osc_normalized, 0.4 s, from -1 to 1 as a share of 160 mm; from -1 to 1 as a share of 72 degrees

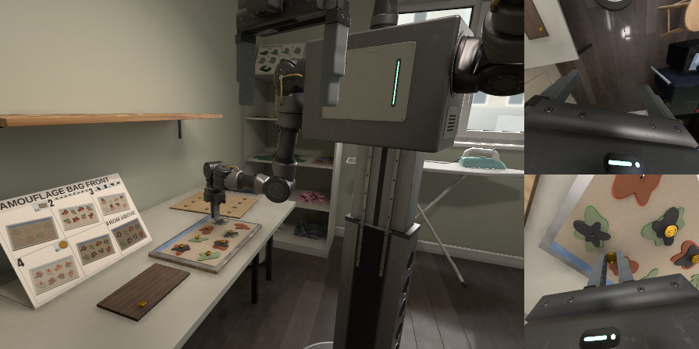R 134 -605 65, 0 0 -100, 17 99 0, 19. L 550 99 540, 0 0 -100, 0 100 0, 110. Base. Camera 803 311 524, -70 -67 -23, -70 72 2

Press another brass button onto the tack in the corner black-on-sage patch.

[-0.200, -0.101, -0.021, 0.000, 0.000, 0.000, 1.00, 0.000, 0.000, 0.000, 0.000, 0.000, 0.000, -1.00, 0.000, 0.000, 0.000]
